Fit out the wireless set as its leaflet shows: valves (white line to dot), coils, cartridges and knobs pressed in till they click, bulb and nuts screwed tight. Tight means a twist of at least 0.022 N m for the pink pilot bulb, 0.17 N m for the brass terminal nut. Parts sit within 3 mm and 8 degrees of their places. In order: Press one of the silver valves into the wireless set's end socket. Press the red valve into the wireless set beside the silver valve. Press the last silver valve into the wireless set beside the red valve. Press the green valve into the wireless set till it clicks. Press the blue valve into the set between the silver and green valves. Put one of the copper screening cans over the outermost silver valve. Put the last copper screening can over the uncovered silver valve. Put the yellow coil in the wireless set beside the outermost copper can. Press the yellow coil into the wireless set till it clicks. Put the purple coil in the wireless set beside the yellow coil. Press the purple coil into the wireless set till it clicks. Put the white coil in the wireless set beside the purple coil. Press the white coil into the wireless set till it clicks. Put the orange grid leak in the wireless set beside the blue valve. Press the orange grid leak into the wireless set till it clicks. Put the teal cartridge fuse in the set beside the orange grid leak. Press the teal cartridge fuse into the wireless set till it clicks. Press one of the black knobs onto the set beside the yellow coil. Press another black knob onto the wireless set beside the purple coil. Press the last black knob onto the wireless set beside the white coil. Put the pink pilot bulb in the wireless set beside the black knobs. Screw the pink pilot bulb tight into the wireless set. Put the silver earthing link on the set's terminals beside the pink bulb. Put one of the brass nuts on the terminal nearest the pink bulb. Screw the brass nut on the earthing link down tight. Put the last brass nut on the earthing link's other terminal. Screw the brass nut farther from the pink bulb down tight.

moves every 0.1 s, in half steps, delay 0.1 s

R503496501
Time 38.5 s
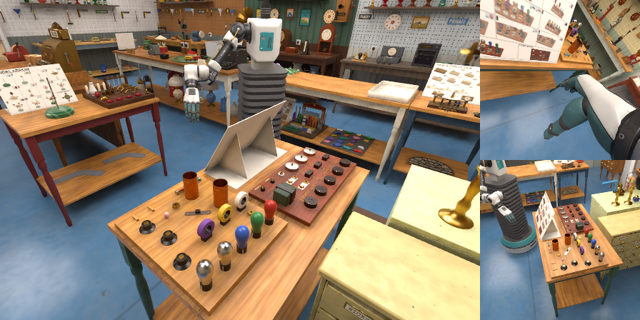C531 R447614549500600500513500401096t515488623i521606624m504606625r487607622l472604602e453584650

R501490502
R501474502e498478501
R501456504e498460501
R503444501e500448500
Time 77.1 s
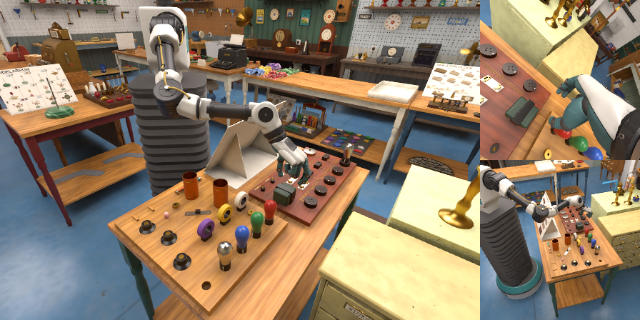C531 R540612409499600502585502448053t515513624i524581626m506581625r490540566l479539560e443559446

B488490483
B495495491
hold
hold
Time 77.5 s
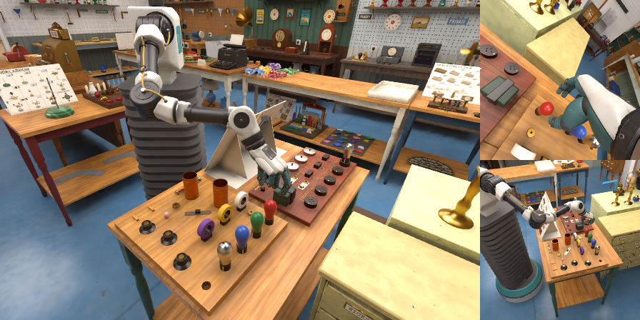C531 R526612398499600501582501443053t515513624i524581626m506581625r490540566l479539560e431559440

hold
hold
hold
hold
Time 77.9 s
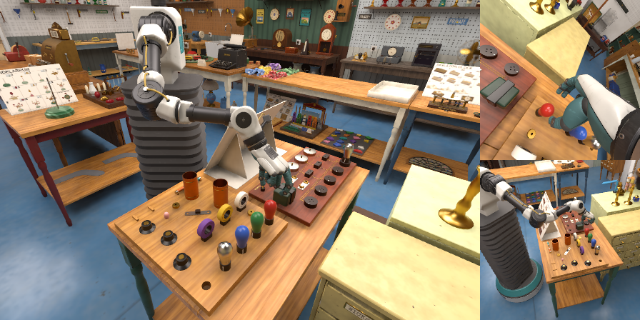C531 R527612398499600501582502443053t515513624i524581626m506581625r490540566l479539560e431559440

hold
hold
R500506500497500499500t500497500i500503500m500503500
R499514498
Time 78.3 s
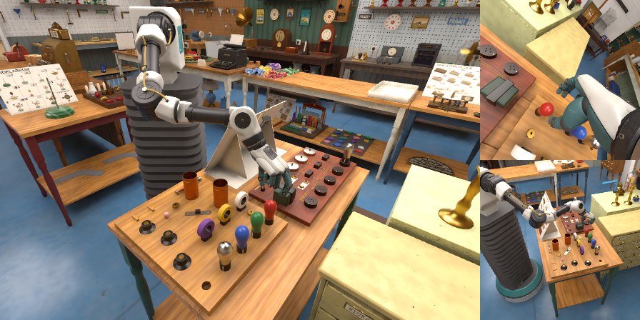C531 R527612398499600501582502443053t515513624i524581626m506581625r490540566l479539560e431559440

R499512498497500499500
hold
hold
hold
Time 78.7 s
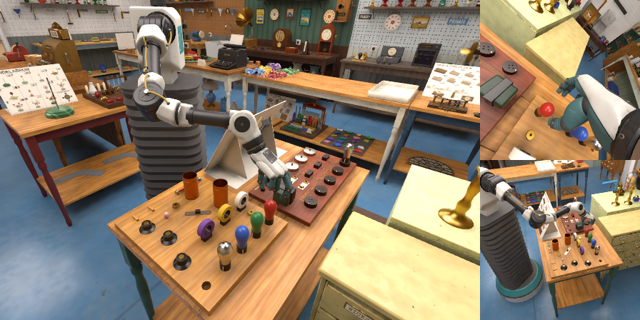C531 R527614397500600500582500443059t515510624i524584626m506584625r490540566l479539560e431561441

hold
R498520501
R500544500
R501556502
R501552502499498498500
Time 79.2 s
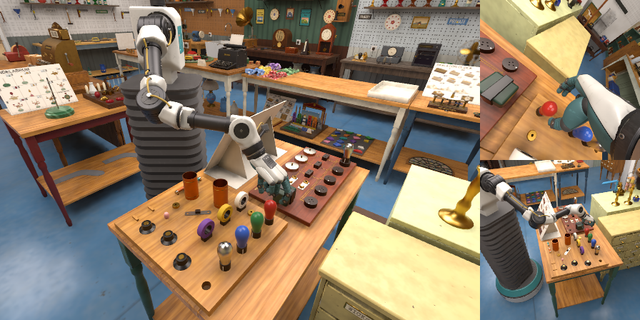C531 R527620397500600500582500443059t515510624i524584626m506584625r490540566l479539560e433563443

R499542503
R499532503
R499516503
R499504503
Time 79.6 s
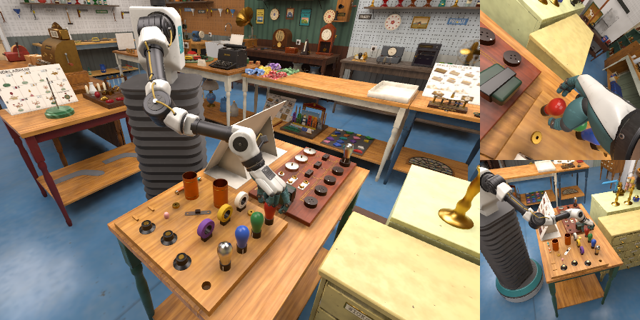C531 R527629397500600500583500444059t515510624i524584626m506584625r490540566l479539560e436568448

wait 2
Rt500505500i500496500m500495500
hold
Rt500505500i500496500m500495500
Rt500504500i500495500m500495500
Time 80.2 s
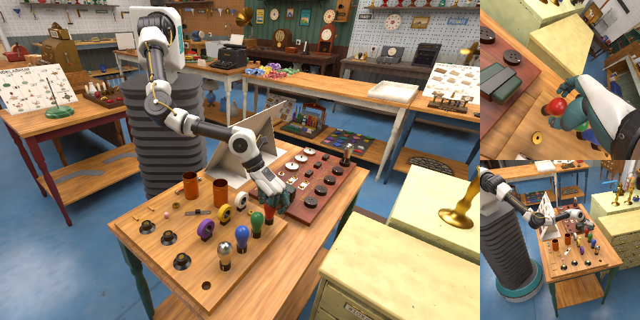C531 R527629397500600500583500444052t515513624i524581626m506580625r490540566l479539560e436569448

Rt500504500i500495500m500495500
Rt500504500i500494500m500495500
Rt500504500i500494500m500495500
Rt500504500i500494500m500495500
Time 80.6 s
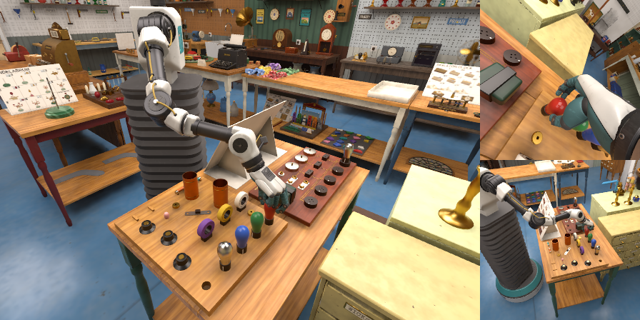C531 R527629397500600500583500444041t515518624i524575626m506574625r490540566l479539560e436569448

Rt500504500i500494500m500495500
Rt500499500i500494500m501500500
Ri500493500m500501500
Rt500506499i500498499m500498499
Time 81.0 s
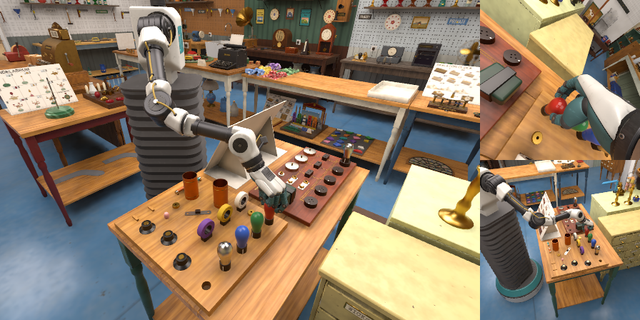C531 R527629397500600500583499444035t515519625i524568626m507570626r490540566l479539560e436569448

Rt501513498i499497499m499494499r500500498l500500498
Rr500500497l501500497
Rt501509499i499496499m500496499
Rt501510498i500495498m500495498r500500497l501501497
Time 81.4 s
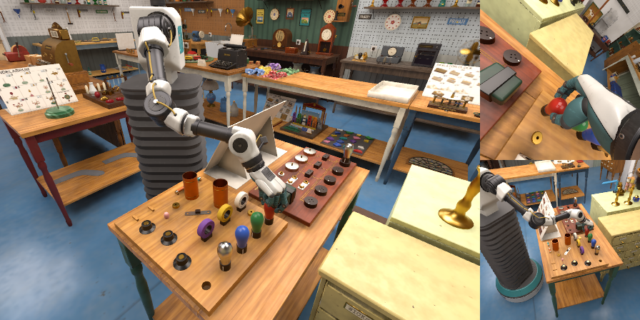C531 R527629397500600500583499444033t515521624i524568626m506570625r490540564l479539558e436569448

R499480503t501512498i500494498m500494498r500500497
R499452503r500500497l500500498
R499420498500498500500i499494499r500500497l500500498
R499402496500496500500t501513497l500500498
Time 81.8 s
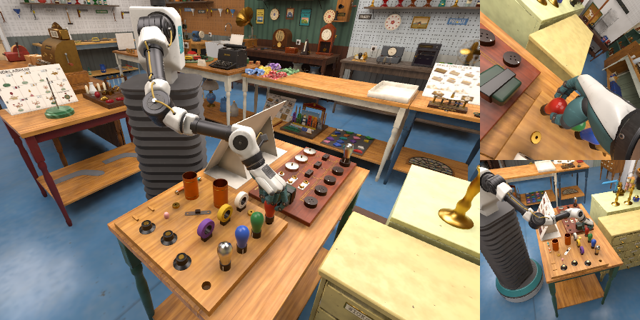C531 R527625397500600500583499444032t515521625i524567625m506569625r490540560l479540555e434567446

R502396487500488500500t501514497m500494498r500501498l500501498
R502404474501478502500t501515497i499493498m500493498l500501498
R504420463501468502500t501516497i499492498r499501498
R506438456500464500500r499501499l500501499
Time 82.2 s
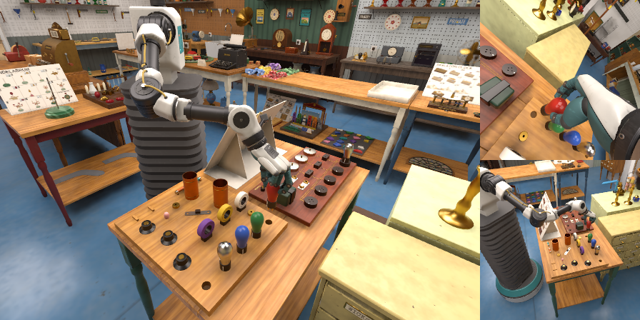C531 R528607394500600500587500451032t515521624i524567626m506569625r491541558l479541552e431554437

R505458465502472499500l500501499
R501478483502484499500t501516496m500492497r500502499
hold
R497496503498500501500
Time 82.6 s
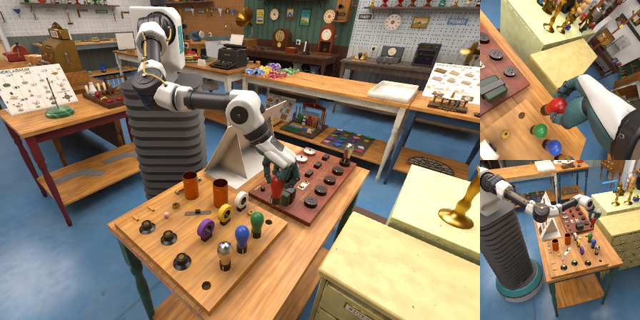C531 R529598386500600501595500468032t515522624i524567626m506569625r490542556l478542551e436548435

hold
hold
hold
B505504507
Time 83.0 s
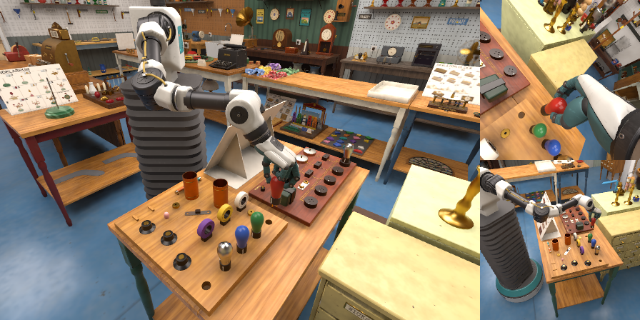C531 R529598386500600500595500468031t515522624i524567626m507569625r490543556l478542551e436548435

B514512519
B524521532
B532528543
B538533552
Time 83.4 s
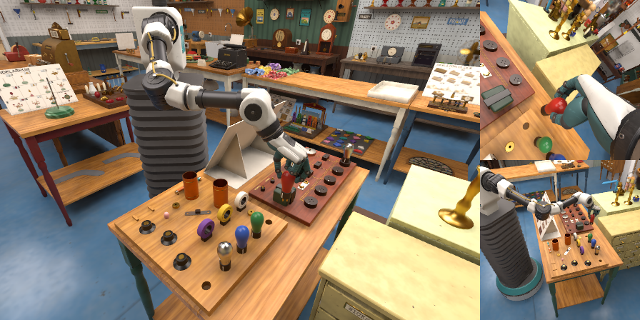C531 R541598396500600500596500473031t515521624i524567626m507569625r490543556l478542551e448548441

B540536556
B541538558
B539536554
B535532549
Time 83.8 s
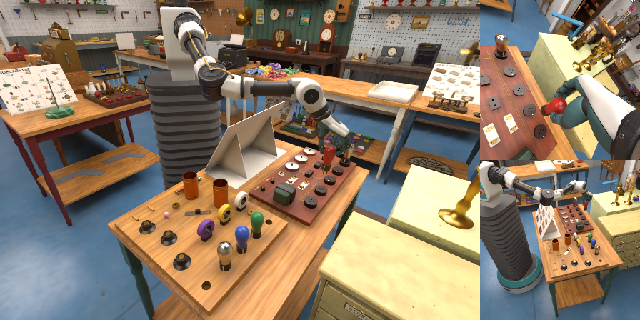C531 R584599437499600500599501490031t515522624i524567626m507569625r490543556l478542551e482548464

B530527542
B521518530
B512510516
hold
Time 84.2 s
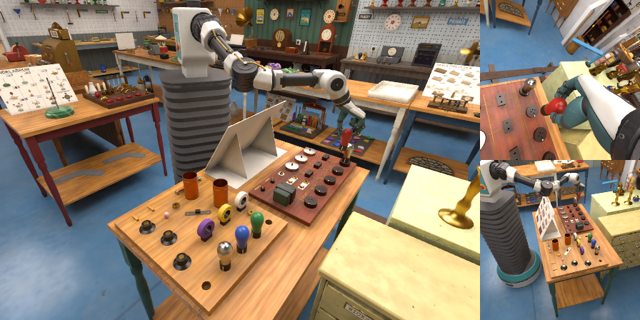C531 R610598472499600499600501502031t515522624i524567626m507569625r490543556l478542551e506548485

hold
hold
hold
hold
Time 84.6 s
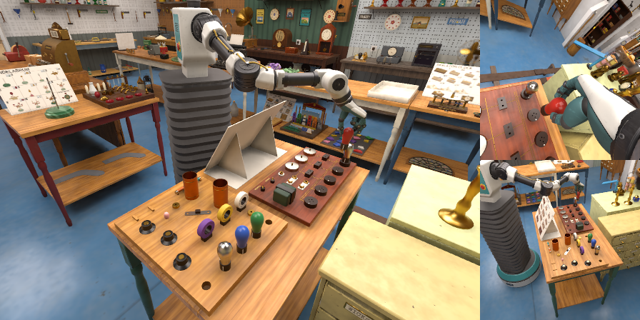C531 R610599472500600500600500503031t515522624i524567626m507569625r490543556l478542551e507548486

hold
hold
hold
hold
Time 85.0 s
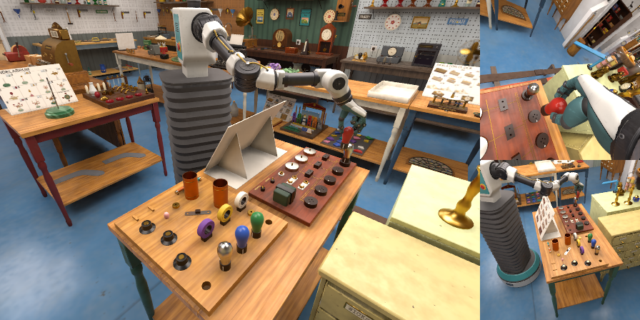C531 R611598474500600500600500503031t515522624i524567626m507569625r490543556l478542551e507548486

hold
hold
R494528502497500499500
R494558500t502516497i498492498
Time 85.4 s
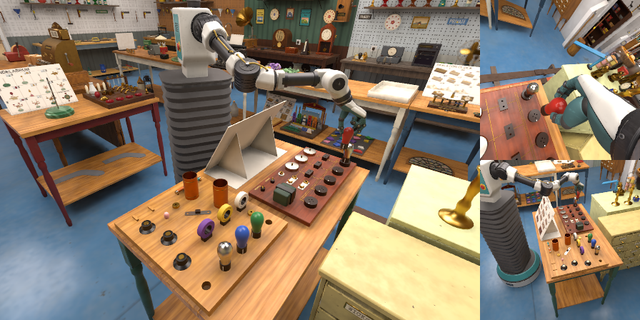C531 R611599473500600500600500503031t515522624i524567626m507569625r490543556l478542551e507548486

R494576500496502499500
R496568499495502497500
R494558502
R494540502497500499500
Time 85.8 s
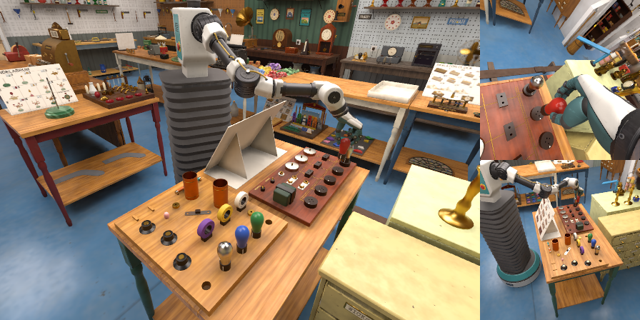C531 R610612473501600498600499502032t516521624i523567626m507569625r490543556l478542551e508556491

R494520502
R496504501
hold
hold
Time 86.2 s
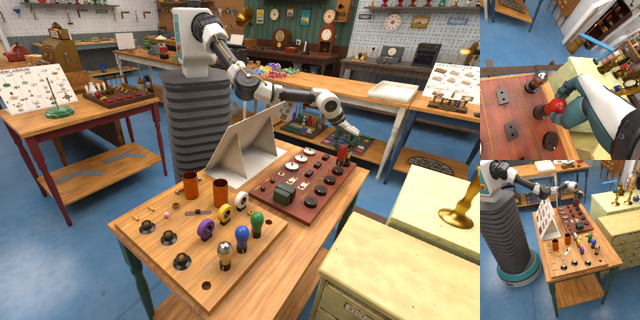C531 R610618472501600497600499502032t516521624i523567626m507569625r490543556l478542551e508559494

hold
R497498503
R499502503
R499504503
R499504503498502501500
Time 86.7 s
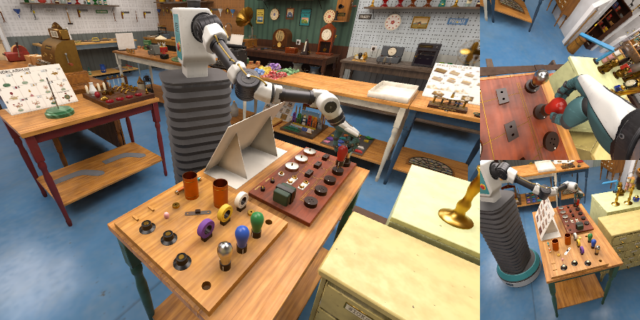C531 R610619472501600497600499502032t516521624i523567626m507569625r490543556l478542551e508559494

R497506503
R497506503
R496506501
R498504501
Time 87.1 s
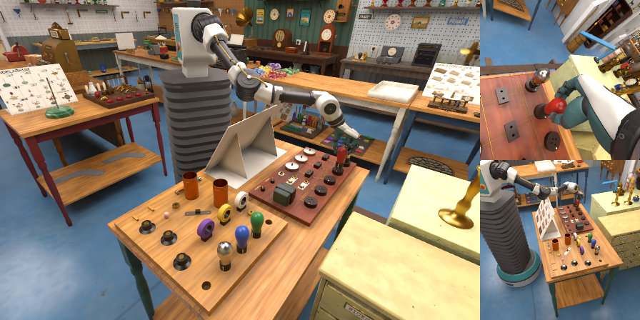C531 R610621472501600496600500501032t516521624i523567626m507569625r490543556l478542551e509560496

R499504503
R497504503
R496508501
R496510501
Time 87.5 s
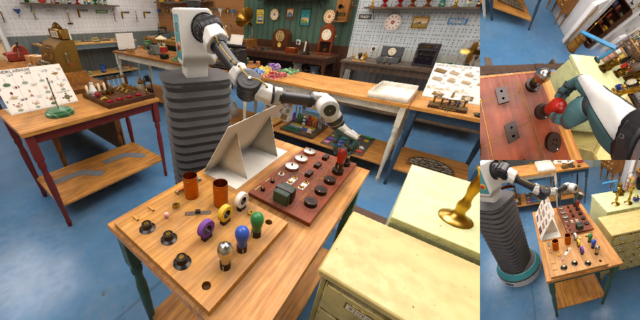C531 R610622472501600496600499501032t516521624i523567625m507569625r490543556l478542551e510561497

R497512503
R497514503
R497512503t500516497
R495510504500500500500
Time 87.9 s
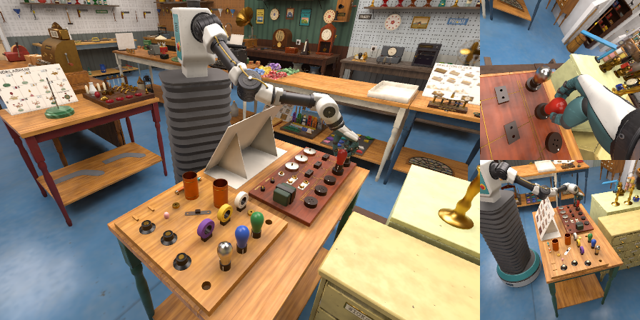C531 R610623472501600496600499501032t516521624i523567625m507569625r490543556l478542551e511561498

hold
R499496503
R499496503
hold
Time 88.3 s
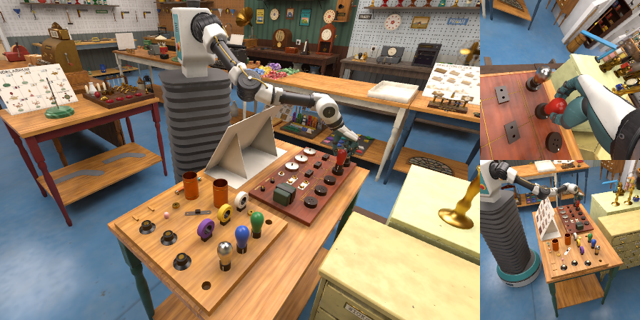C531 R610623472501600496600499501032t515521625i523567625m507569625r490543556l478542551e510561498

R497498503
hold
hold
Rt501521495i499491498m499491497
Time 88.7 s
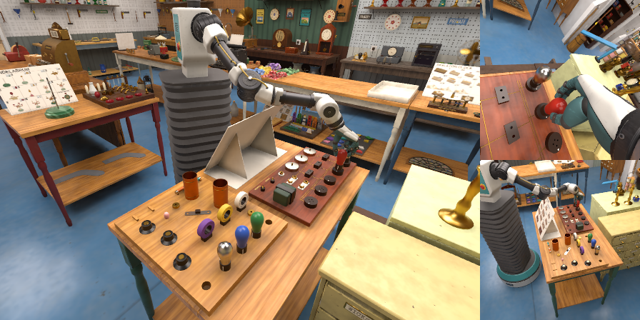C531 R610623472501600496600499501031t515521624i524566625m506569625r490543556l478542551e510561498

R497502503t503531490i499486496m499486495r500500501
R497506503t503534488i498484495m499484494
R497510503t503535487i498483494m500483493r499500500
R497514503t503534488m500482493r500500499
R497518503r500500499
R494522502
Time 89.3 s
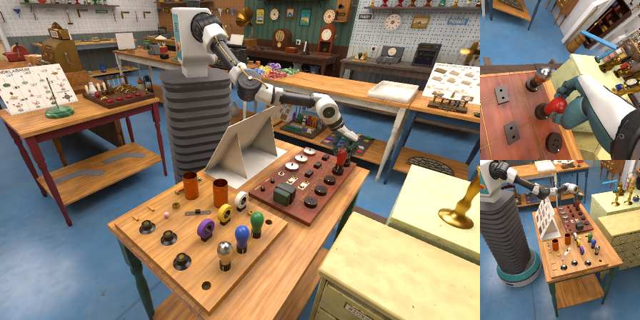C531 R610624472502600496600499501030t515522624i525566625m507569625r490543556l478542551e511561498

R494526502
R495530504m499483494
R497532503
R497528503
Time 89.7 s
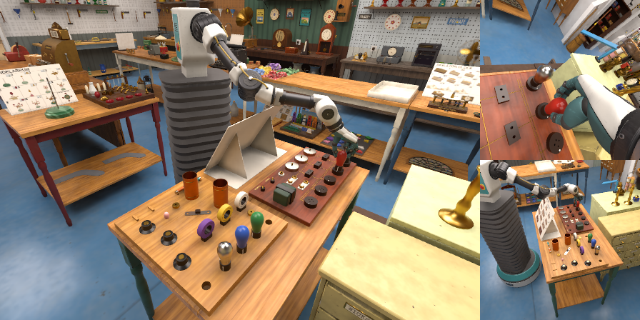C531 R610625472502600496600498501030t515521624i525565625m507568624r490543556l478542551e512562499

R495530504
hold
hold
R495524504t502519496i498492498m499492498
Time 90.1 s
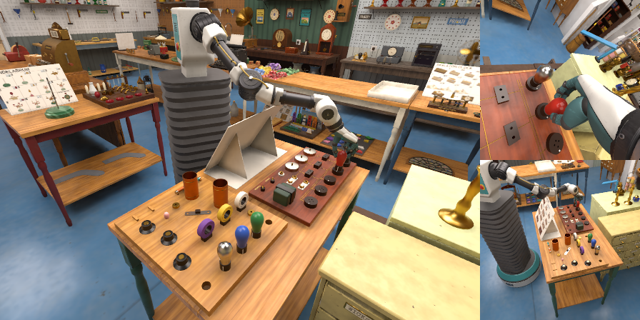C531 R610625472502600495600498501030t515521624i525565625m507568624r490543556l478542551e513562500

R495520504t500501500i500500501m500499500
R495516504t500498500i500502500m500502500
R495510504t500497500i500504500m501504500
R495496504t500492499i500512499m500510500r500499502l500499501
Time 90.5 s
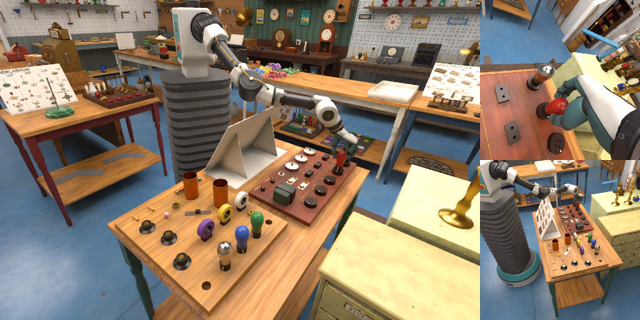C531 R610627472501600496600499501035t515518624i525567625m507570625r490543556l478542551e512562500

R497476503t500491500i500515500m500512500r500497503l501497503
R495452504t500496500i500511500m499508500r500498506l500499504
R496430506500498500500i499504500r500499504l500499503
R494428519502486499500l500499505
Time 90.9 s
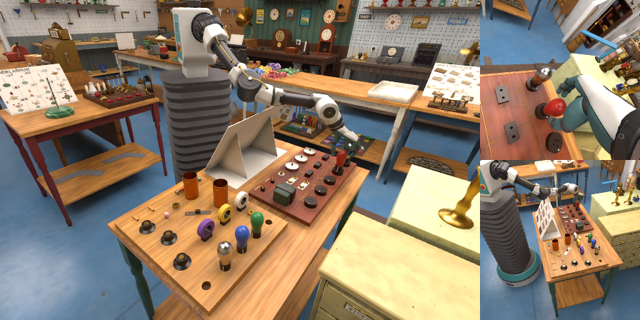C531 R610622472501600496600499501056t515511624i524581625m506581625r490540561l478540554e510561497

R492442534503474501500r500500502l501499504
R492466545503466503500r500500502l501500504
R491482549505462503500r500500502
R490492552504462501500r500500502
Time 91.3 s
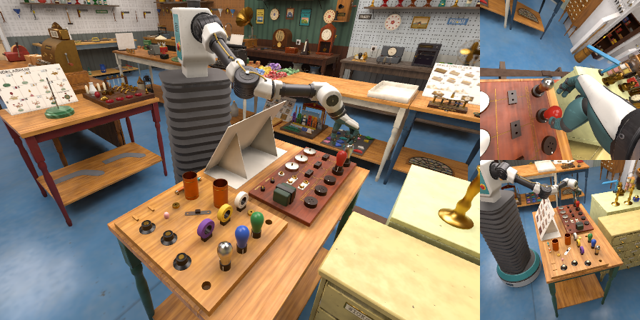C531 R609613479501600497598500519055t515512624i524581625m506581625r490540563l479539559e507556491

R490494552504462501500r500500502
R490496552503462503500
R491496549503464503500r500500501
R492496532503476501500
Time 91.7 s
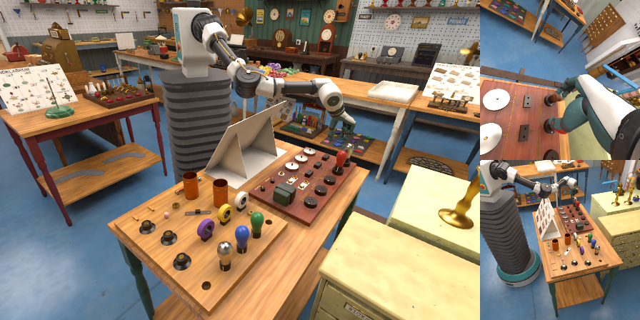C531 R608612489500600500589500545055t515512624i524581625m506581625r490540566l479539560e508555492

R494496515
hold
hold
hold
B499499499
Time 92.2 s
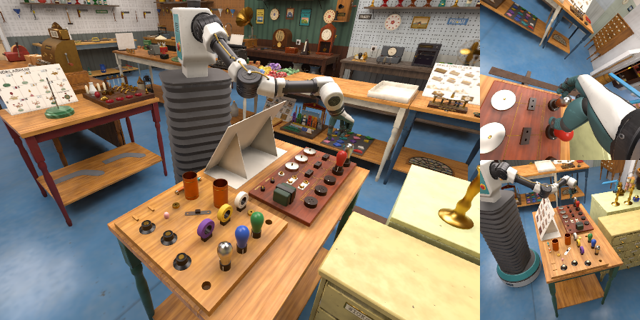C531 R607612492499600501586500551055t515512624i524581625m506581625r490540566l479539560e509556493

B495497497
B489493494
B483489491
B479485488
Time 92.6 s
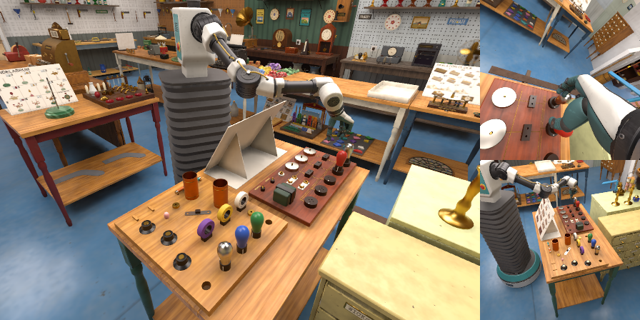C531 R605613489499600501586501550055t515512624i524581625m506581625r490540566l479539560e507556490

B474483486
B470480484
B467478482
B466478480
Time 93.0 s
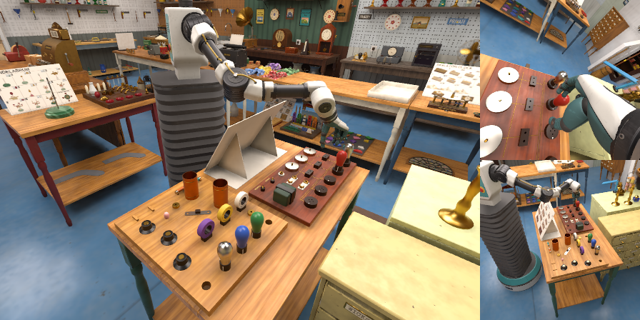C531 R593613471499600501589500546055t515512624i524581625m506581625r490540566l479539560e495555476

B464477480
B464477480
B465477480
B467478482
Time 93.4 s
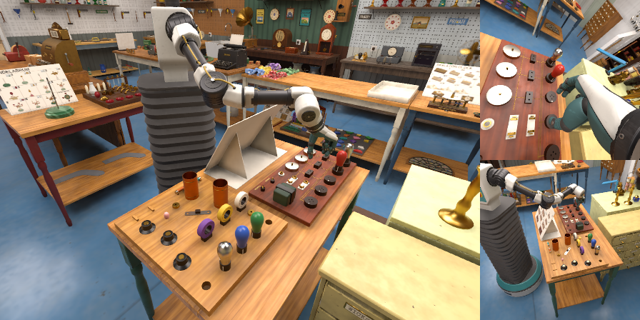C531 R574612448499600501591500541055t515512624i524581625m506581625r490540566l479539560e477556459

B470480483
B473482485
B478485488
B483489491
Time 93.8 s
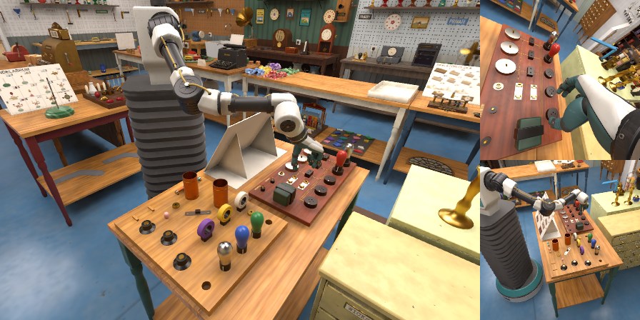C531 R557612428500600501593500536055t515512624i524581625m506581625r490540566l479539560e461556445

B489493493
B494496496
B498498499
B496496498
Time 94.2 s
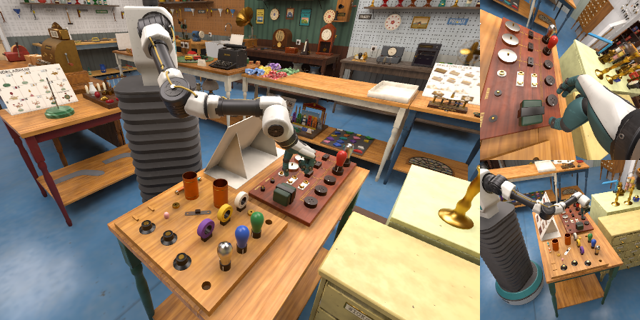C531 R549612420500600501594500534055t515512624i524581625m506581625r490540566l479539560e454556439

B492492495
B487487492
B483483489
B480480487
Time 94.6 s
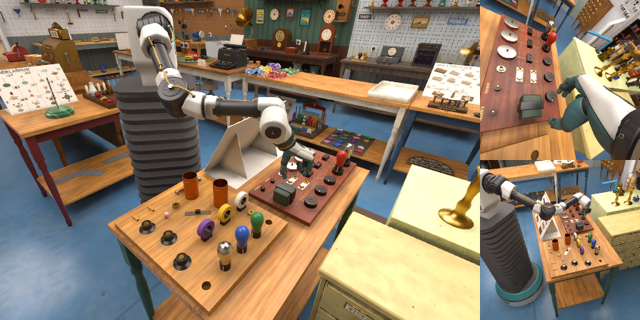C531 R546612415499600501594501533055t515512624i524581625m506581625r490540566l479539560e450556435

B477478485
B475475484
B473474483
B472473482
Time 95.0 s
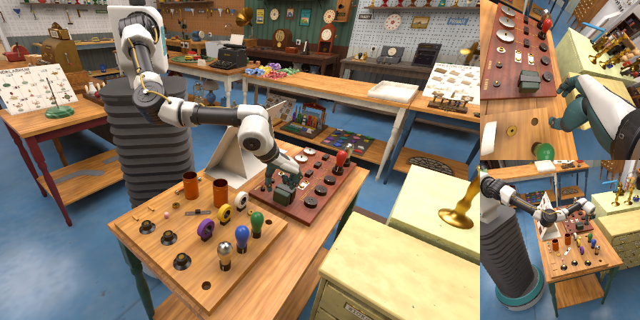C531 R531612397499600501596500529055t515512624i524581625m506581625r490540566l479539560e437556422

B472472482
B472472482
B473474483
B474476484
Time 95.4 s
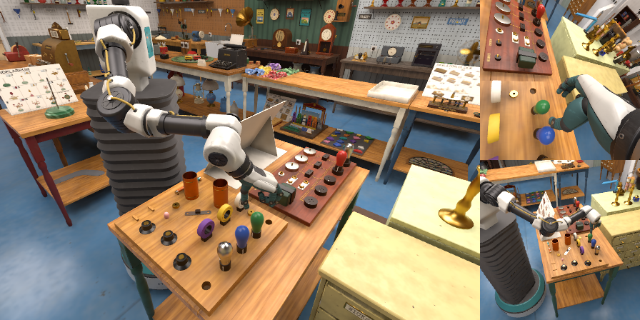C531 R513612377500600501597500523055t515512624i524581625m506581625r490540566l479539560e420556407

B477477485
B480480487
B483484489
B487488492
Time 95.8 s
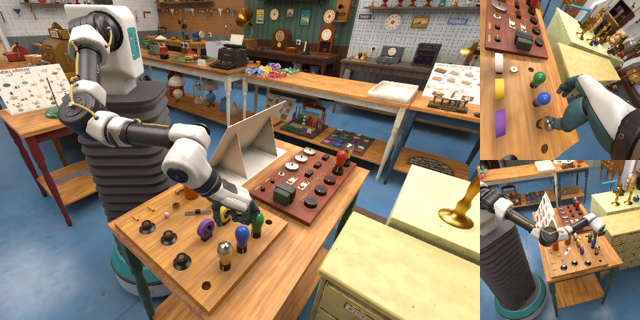C531 R496612361500600501598500519055t515512624i524581625m506581625r490540566l479539560e405556395

B492491494
B496495497
hold
hold
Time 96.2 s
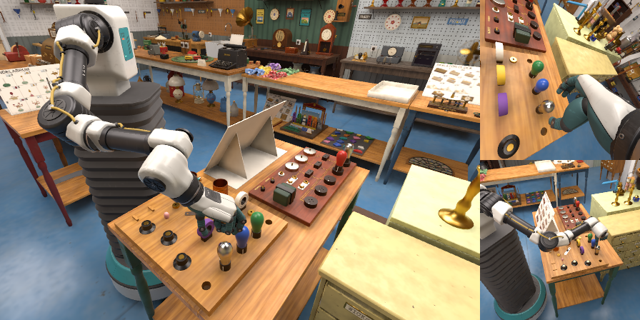C531 R489612354500600501599500517055t515512624i524581625m506581625r490540566l479539560e398556390

hold
hold
hold
R508504506t500498500i500502500m500502500
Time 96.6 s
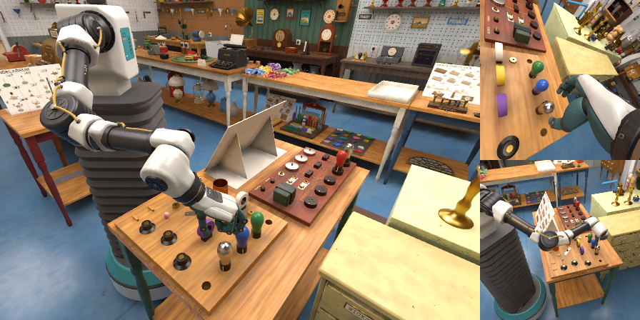C531 R490612355500600501599500517055t515512624i524581625m506581625r490540566l479539560e399556390

R518510509497498499500
R516508509
hold
hold
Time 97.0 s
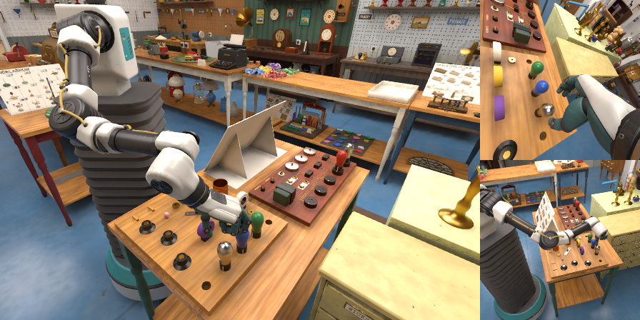C531 R493614356500600500598500518058t514510624i524583625m506583625r490540566l479539560e402558393

hold
hold
hold
R498520501
